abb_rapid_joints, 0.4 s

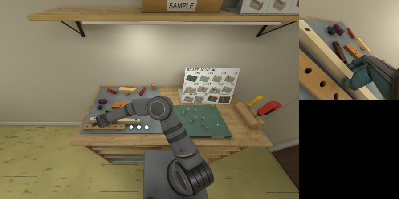R joints -24 54 52 92 -89 67 112, 382 404 901, 0 0 -100, 100 -3 0, 17, tips 13 24 104, 20 54 105, 5 54 105. Torso joints 573. Base. Head 0 49. Camera 18 160 1542, 66 0 -75, 0 -100 0
MoveAbsJ [-23.8,54.3,52.1,91.6,-89.4,67.1,111.7], vmax, fine, tool0;
g_MoveTo 17.2;
Set_thumb [13.0,24.1,104.0];
Set_index [20.0,53.9,104.9];
Set_middle [5.4,53.9,104.7];
Set_torso [572.6];
Set_base [0.0,0.0,0.0];
Set_head [0.0,48.6];

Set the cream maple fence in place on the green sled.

MoveAbsJ [-18.2,47.2,57.6,93.2,-83.5,69.3,105.3], vmax, fine, tool0;
g_MoveTo 2.3;
Set_thumb [13.9,38.8,99.5];
Set_index [18.9,45.7,103.2];
Set_middle [4.9,46.0,101.8];
Set_base [0.0,0.1,0.0];
